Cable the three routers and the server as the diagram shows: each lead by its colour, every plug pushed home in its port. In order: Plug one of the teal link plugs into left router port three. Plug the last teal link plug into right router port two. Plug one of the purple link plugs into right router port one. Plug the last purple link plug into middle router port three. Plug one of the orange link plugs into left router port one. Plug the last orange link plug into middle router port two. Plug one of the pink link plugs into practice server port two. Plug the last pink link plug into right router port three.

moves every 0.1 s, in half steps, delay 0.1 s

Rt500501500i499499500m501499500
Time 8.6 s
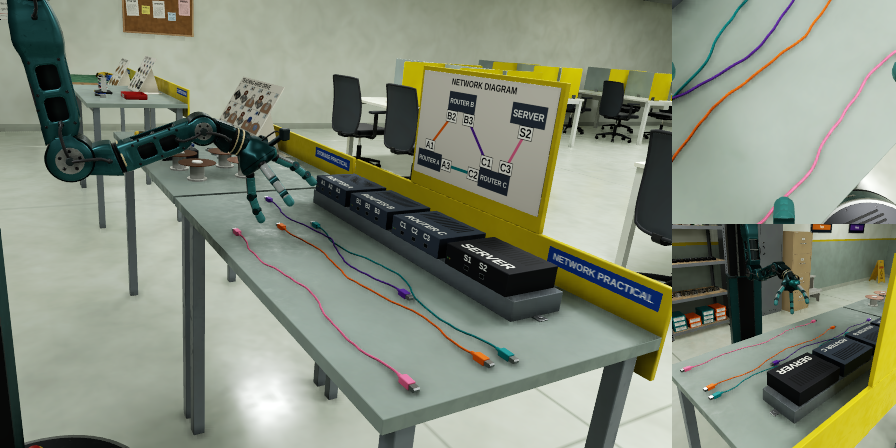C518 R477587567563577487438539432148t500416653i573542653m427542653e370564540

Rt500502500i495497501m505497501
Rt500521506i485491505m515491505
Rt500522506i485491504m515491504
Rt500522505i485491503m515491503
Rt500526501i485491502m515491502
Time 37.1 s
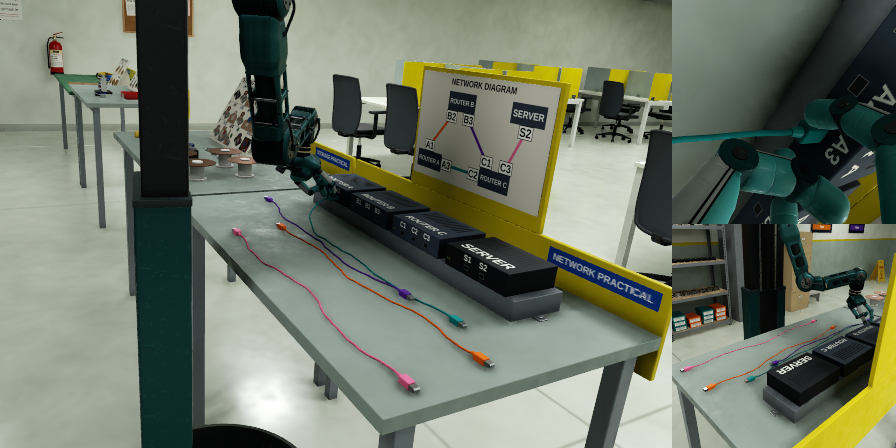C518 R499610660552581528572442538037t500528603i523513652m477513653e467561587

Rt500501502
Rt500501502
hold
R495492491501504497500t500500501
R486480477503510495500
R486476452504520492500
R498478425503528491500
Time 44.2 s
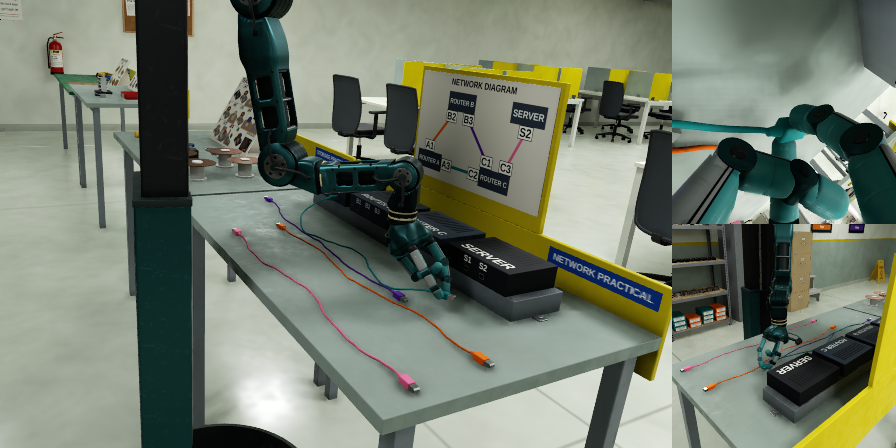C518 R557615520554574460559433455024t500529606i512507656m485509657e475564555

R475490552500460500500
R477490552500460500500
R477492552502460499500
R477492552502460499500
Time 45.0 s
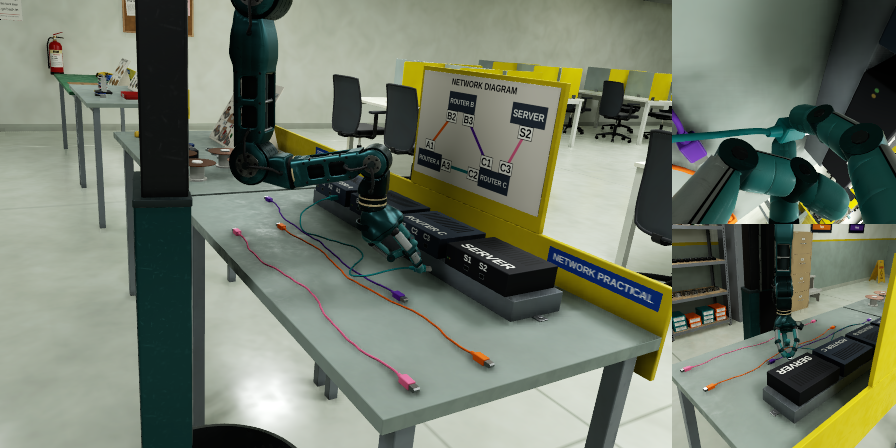C518 R548612543567574496574433494024t500529606i512507656m485509657e459565560

R479490551500460500500
R481492551502460499500
R482494552502460499500
R485494551500464500500
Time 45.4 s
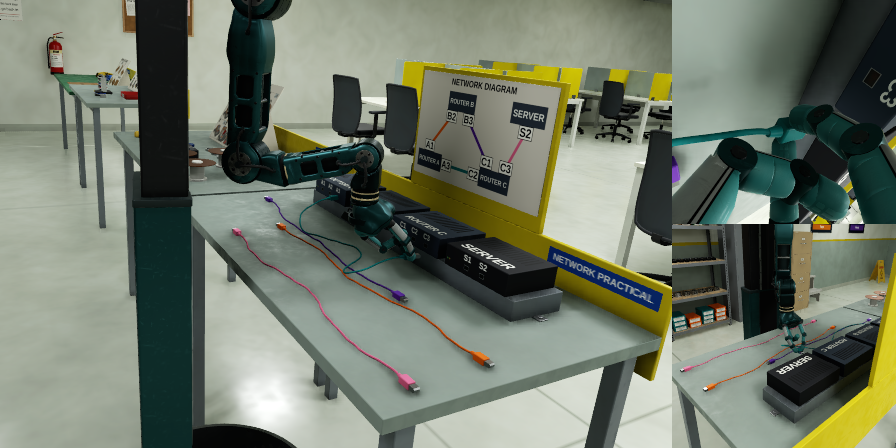C518 R543610554565574516573433515024t500530606i512507656m485509657e455565561

R490496547500468500500
R496498539500476500500
R500500532500482500500
R502500518
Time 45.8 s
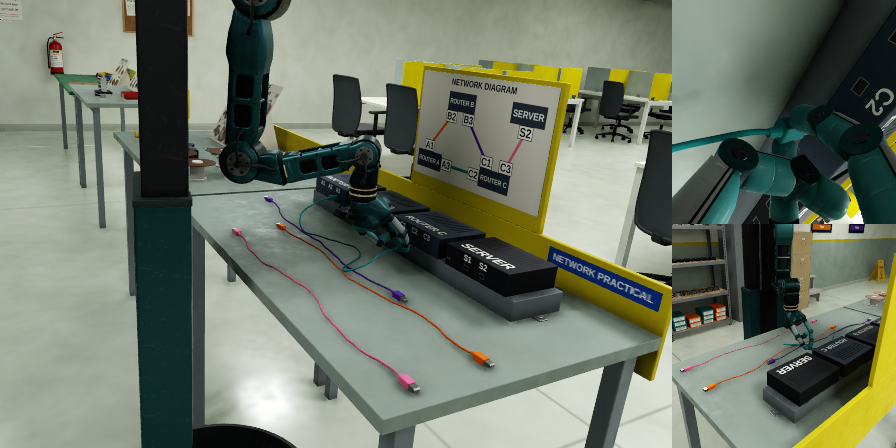C518 R541609564561574528568433530024t500529606i512507656m485509657e454565561

R500502506503496501500
hold
R500500500
R501500502
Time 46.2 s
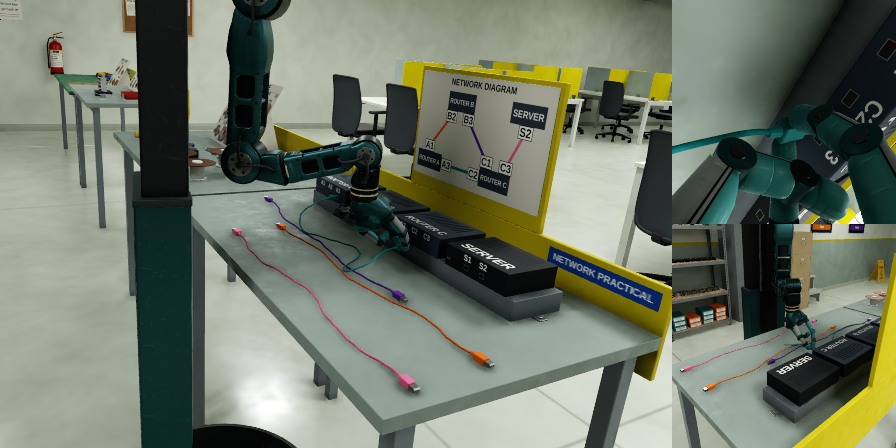C518 R541609565559574531567433531024t500530606i512507656m485509657e454565561

R496498514498504501500
R492498528497508503500
R494496540497508503500
R501496542499506503500
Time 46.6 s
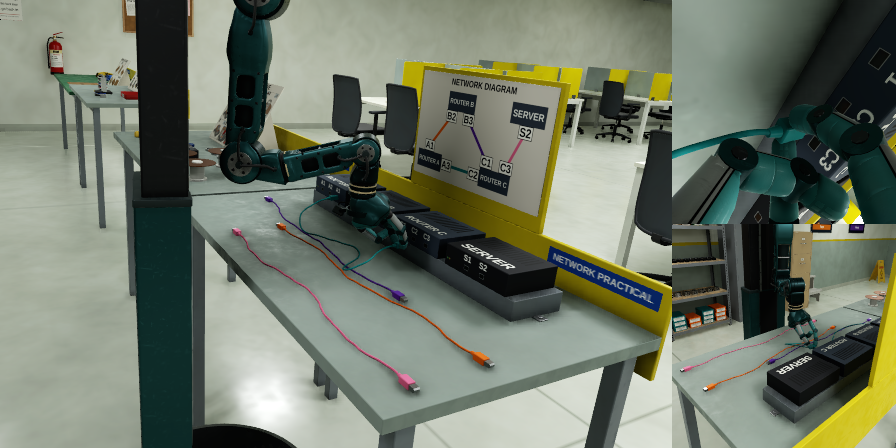C518 R541609569559575528569434530024t500530606i512507656m484509657e454565561

R509498533499504503500
R515500520
R517500513
R518500509
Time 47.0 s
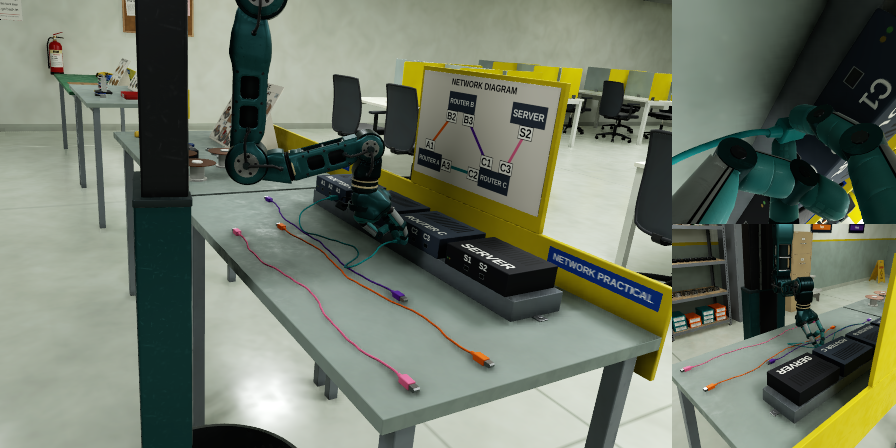C518 R543609575559576525571436529024t500529606i512507656m484509657e456565560

R518500509
R518498509
R516500510
R518500509
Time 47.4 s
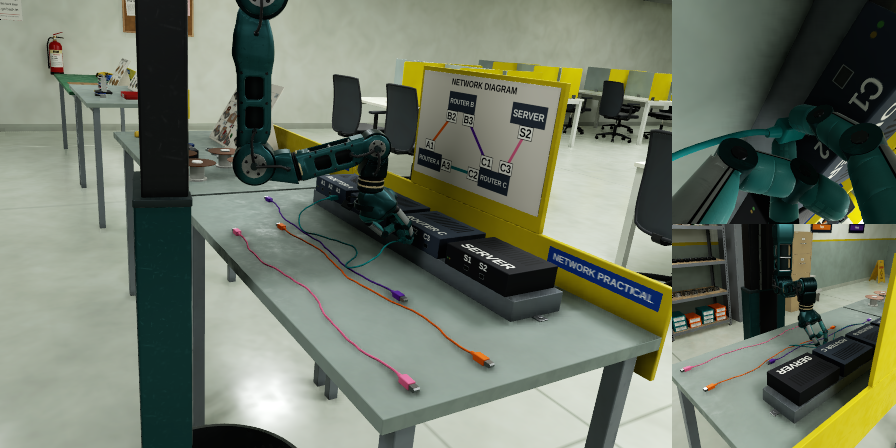C518 R546609577559577526571436529024t500530606i511506656m484509657e459565560

R520500510
R522500510
R520500510
R518502509
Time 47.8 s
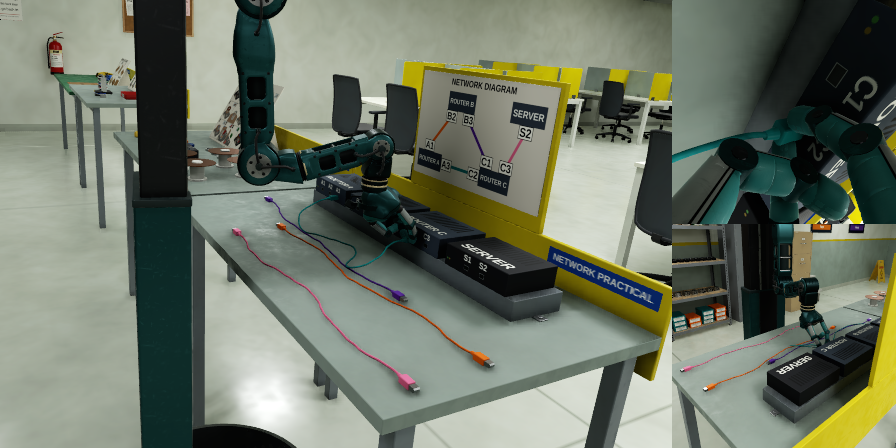C518 R548609578559577526571436529023t500529606i510506655m484509657e462565560

R515500508
R515500506501500497500
Ri495497498
hold
R512500504
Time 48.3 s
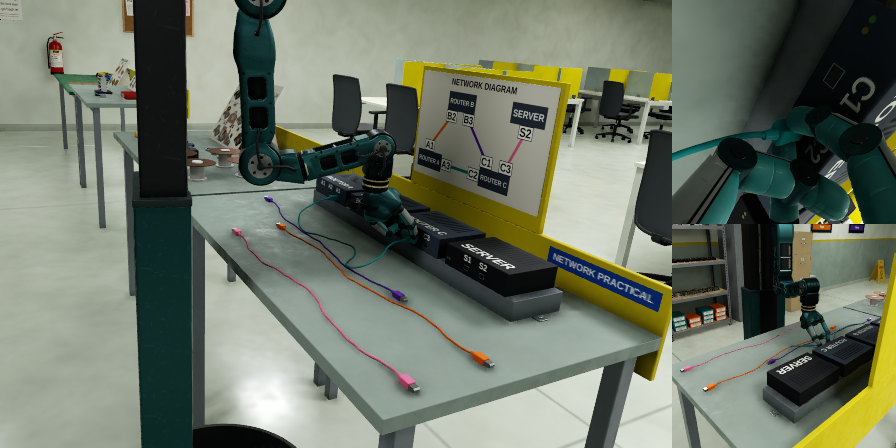C518 R548609578559577526571436528023t500530606i510506655m484509657e463565561

R504500501
R497500497
R497500497
hold
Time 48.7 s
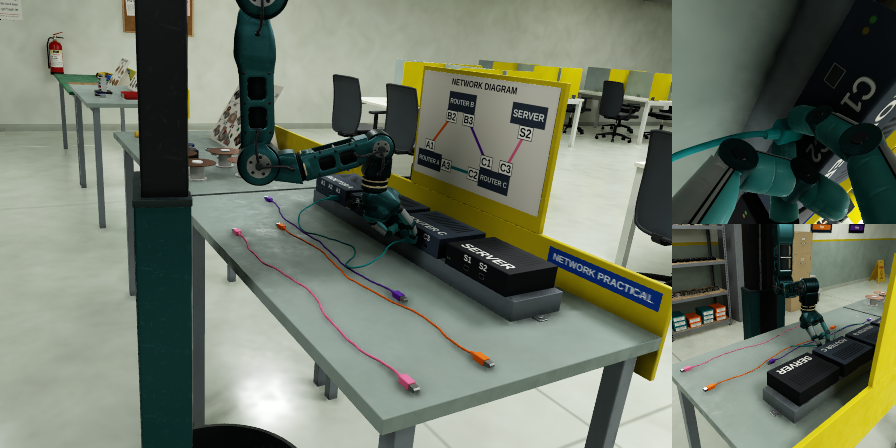C518 R548609578559576526571435528024t500530606i511506656m484509657e462565560

hold
hold
hold
hold
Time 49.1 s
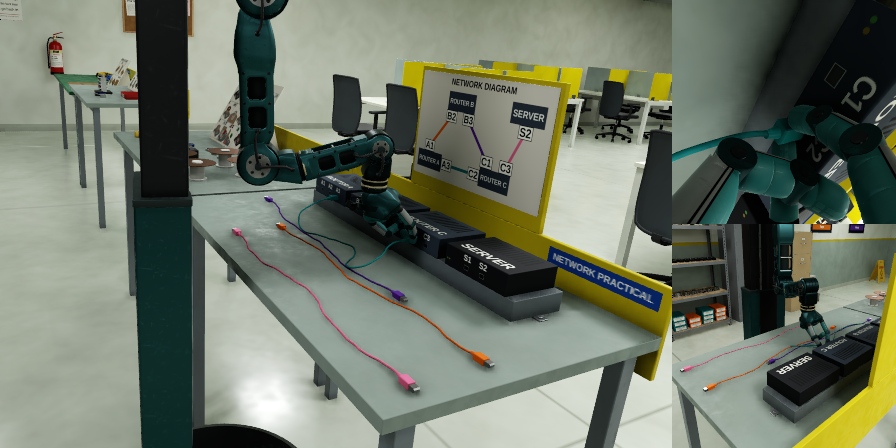C518 R548609578559576526571435528024t500529606i511506656m484509658e461565560

Ri506504500m494504499
hold
Rm494504499
Ri506504499m495503499
Ri506504499m498501498
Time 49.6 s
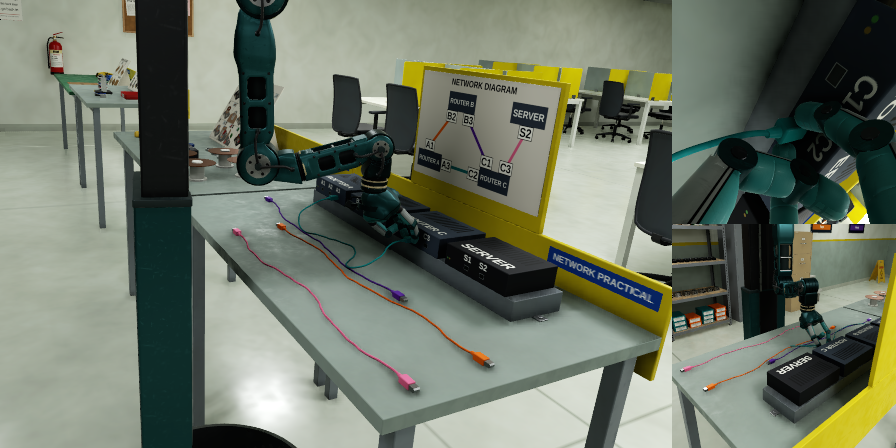C518 R548609578559576526571435528032t500530606i516509656m479512656e461565560

Ri506504499m498501498
Ri505503499m500500498
Ri502501498
Ri501501498
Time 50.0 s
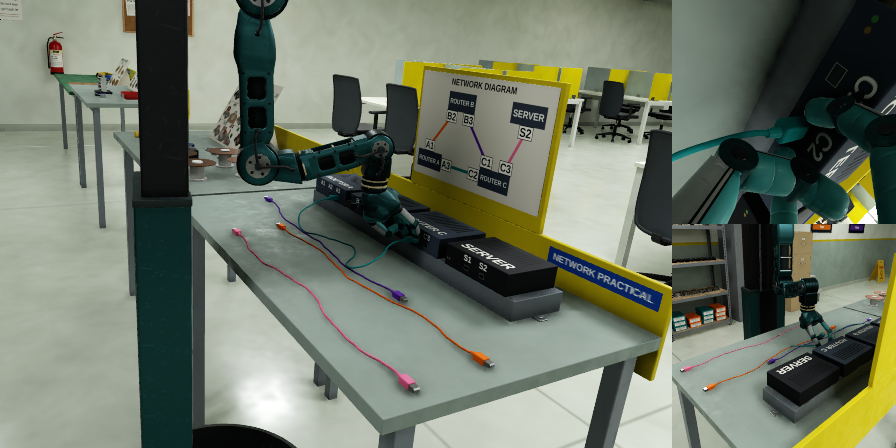C518 R548609578559576526571435528038t500529606i523513654m477513654e461565560

Rm499500499
hold
hold
R485486492500508500500
R471474482500516500500
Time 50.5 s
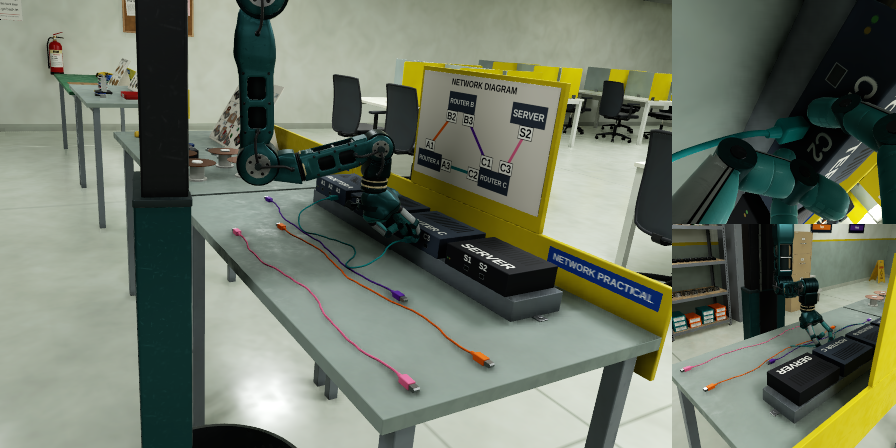C518 R548609578560576526571435528039t500529606i524514652m476514653e461565560

R466474473499526498500
R470484468501532497500
R477496463501536497500
R485504463500538500500
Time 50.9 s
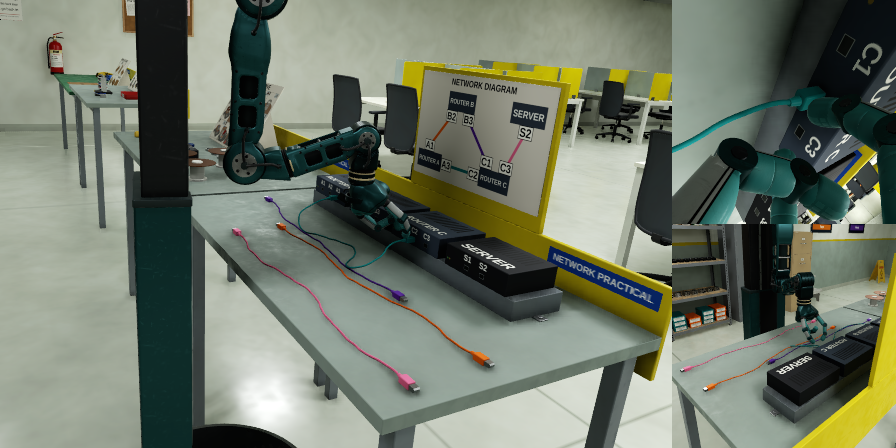C518 R541604571564575514574434514039t500530606i524514652m476514653e455565560

R492508463498538501500
R494508462499538498500
R493510460499538498500
R492510463500540500500
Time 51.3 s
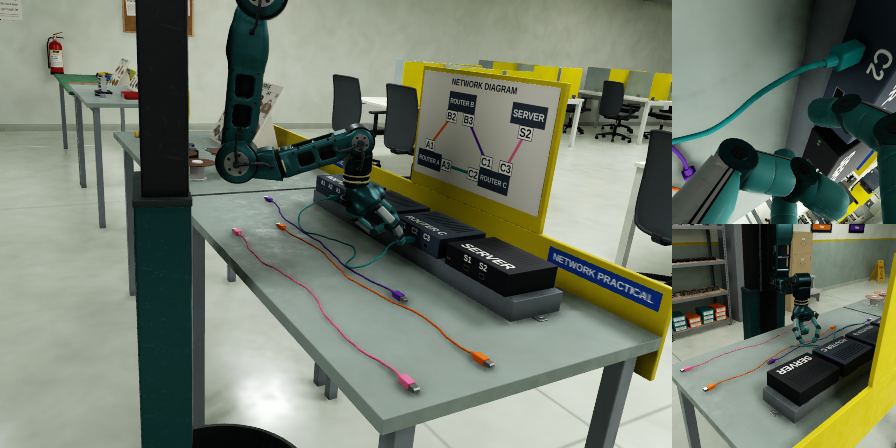C518 R539606563566575496575434494039t500529606i524514652m476514653e450564559

R492508463500540500500
R494508462500538500500
R494508462498538501500
R496508463498538501500
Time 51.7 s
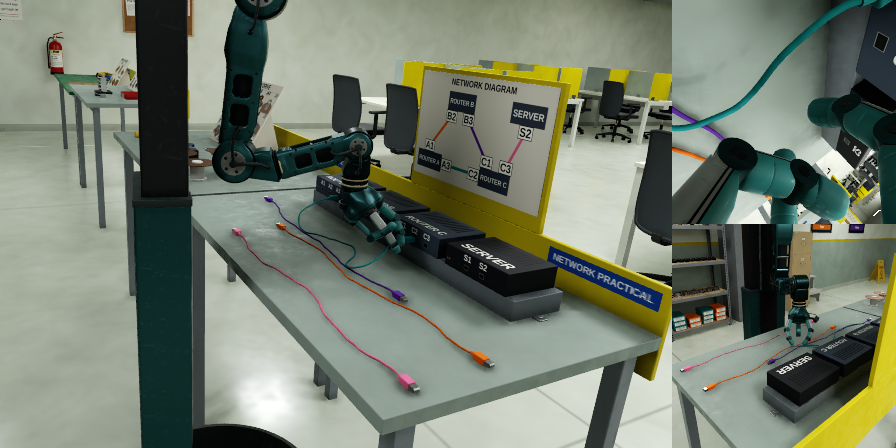C518 R538608554562575478570434473039t500530606i524514652m476514653e449564560

R496508463500538500500
R496508461500538500500
R496508461500538500500
R496508461497538499500
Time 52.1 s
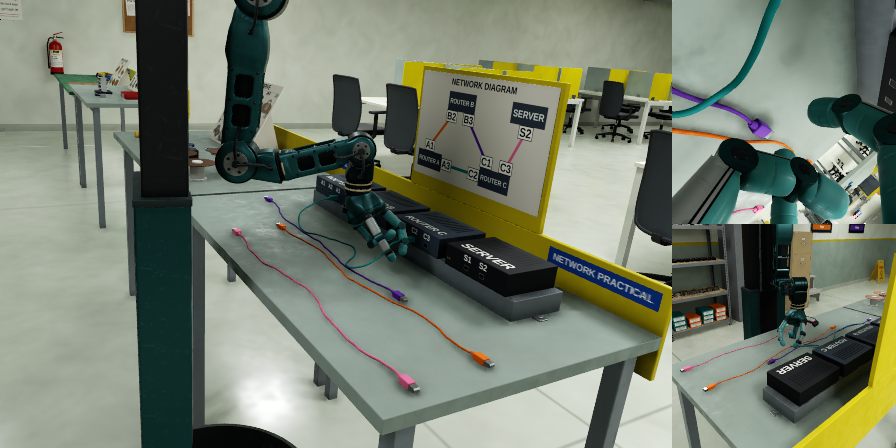C518 R537609546554575461560434455039t500529606i524514652m476514653e451565560

R496508461497538499500
R496510463500538500500
R498512469500534500500
R498514475500528500500
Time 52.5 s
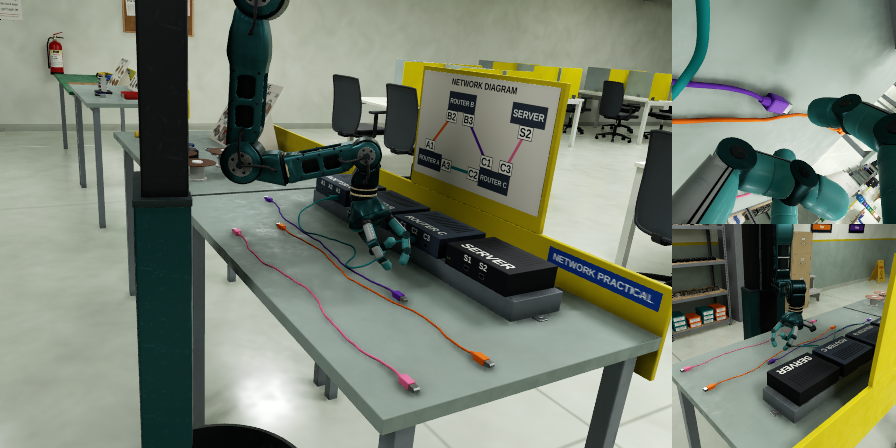C518 R535611538542575448546434441039t500530606i524514652m476514653e454565560

R501514485500522500500
R502514493500516500500
R499510498
R500504500500504500500
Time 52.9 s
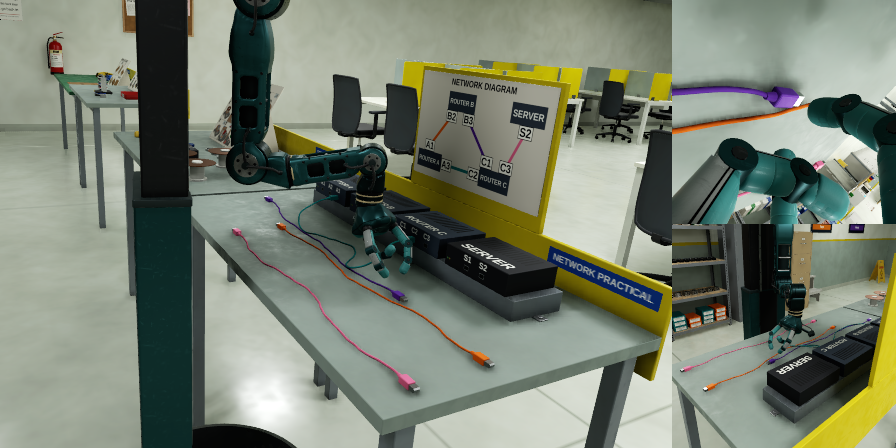C518 R535614535533575442537433435039t500530606i524514652m476514653e457565560

R500500500
R500498500500500500500
R501502497
R508512491
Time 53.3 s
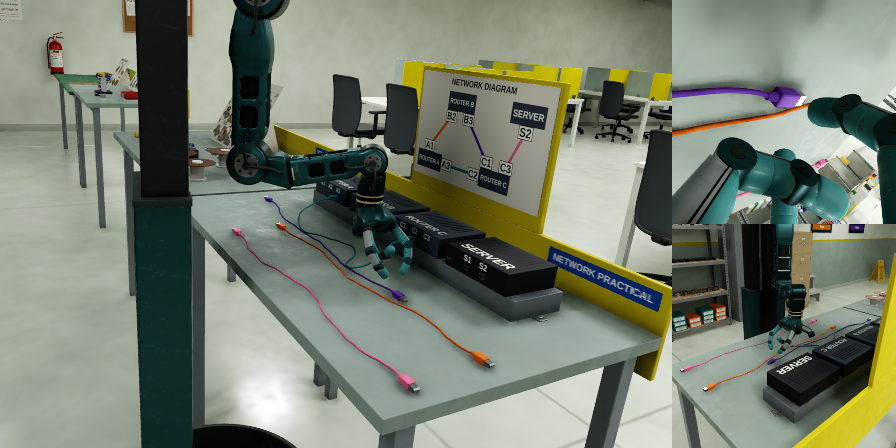C518 R535614535533575442537433435039t500529606i524514652m476514653e457565560

R513524483500502500500
R515532480
R513534483
R509530491
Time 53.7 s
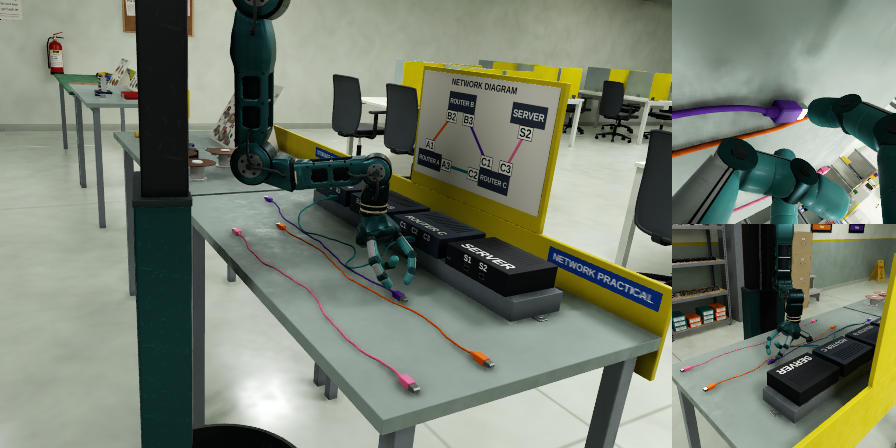C518 R538620532532575442536433435039t500530606i524514652m476514653e459565560

R505522496
R500512500
hold
hold
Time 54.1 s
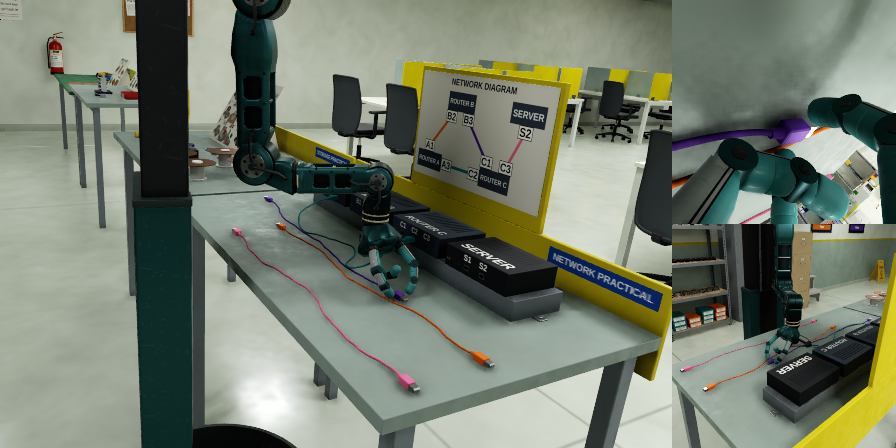C518 R539623531532574442536433435039t500529606i524514652m476514653e461565560

Ri494496501m506496501
hold
Ri494496501m506496501
Ri494496501m506496501
Ri494496500m507496500
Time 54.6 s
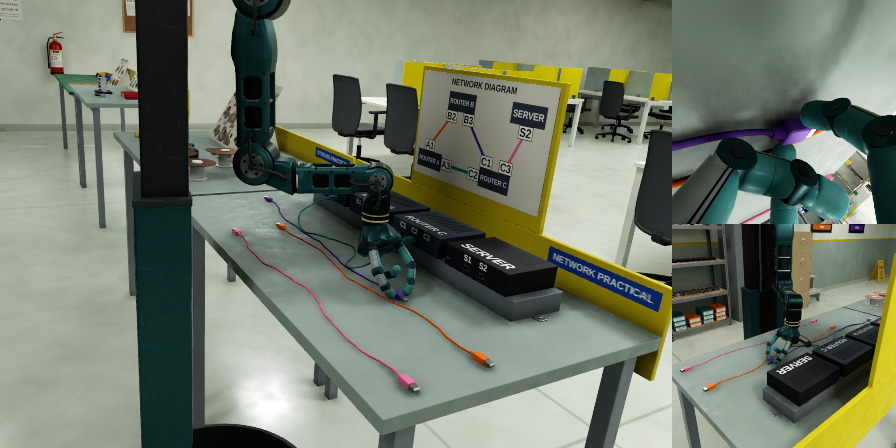C518 R539623531532575442536433435031t500530606i518511653m482511654e461565560

Ri492496499m508495499
Ri492495498m509495498
R500502500i491495498m510494497
Ri491495497m510494496
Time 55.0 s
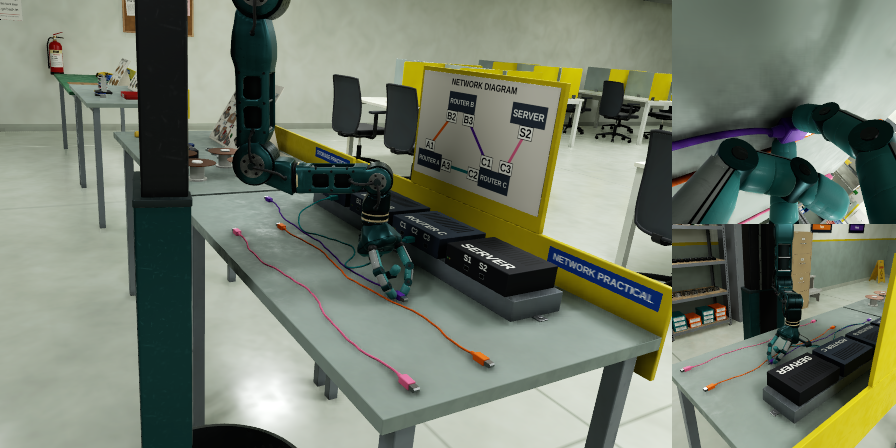C518 R539623531533574442536433435024t500530606i513508655m486508656e461565560

Ri490494496
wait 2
R499490504500492500500
R497474509500482500500
R496466520500472500500
